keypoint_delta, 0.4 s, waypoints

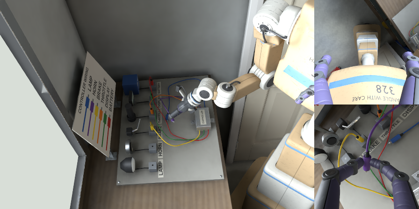R -48 1087 775, -61 79 6, 62 42 67, 8, tips 0 -12 146, 0 13 146. L 355 644 442, 0 100 0, -78 0 63, 126, tips 0 75 146, 0 -74 147. Base. Camera 2090, -8 79 61, 99 10 0

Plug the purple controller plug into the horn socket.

R502497494498497505487491495t500507497i500489495 L500500500500500499500500499 B500500500
